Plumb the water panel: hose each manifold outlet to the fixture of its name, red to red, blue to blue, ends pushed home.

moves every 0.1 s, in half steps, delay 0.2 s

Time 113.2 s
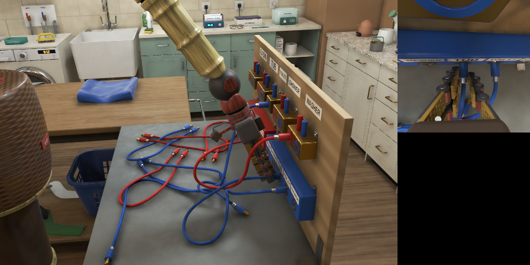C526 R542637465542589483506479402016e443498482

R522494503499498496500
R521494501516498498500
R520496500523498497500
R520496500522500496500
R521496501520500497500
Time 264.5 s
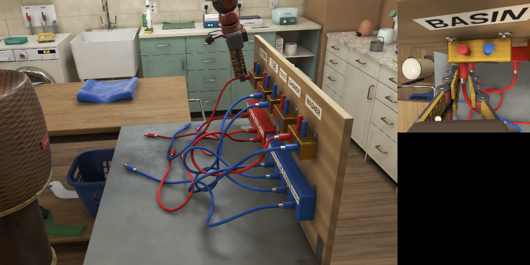C526 R534599572523596517508515402016e434483527

R520494502473500491500
R517494499482500494500
R510494497493500498500
R502496496497500500500
R499496496
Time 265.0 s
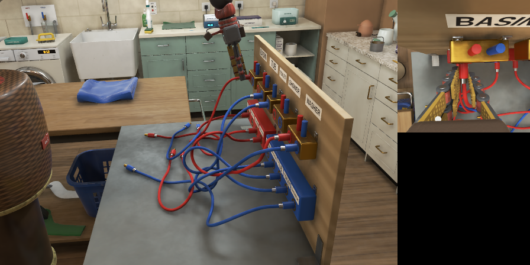C526 R534599573525596490507488401016e433488536

hold
hold
R499496496502500499515
hold
hold
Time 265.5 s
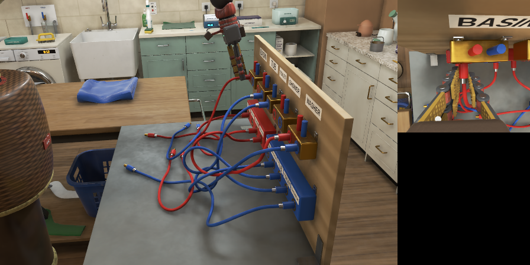C526 R534599573525596489507487401016e432486536

R499496496499500498500
hold
hold
hold
hold
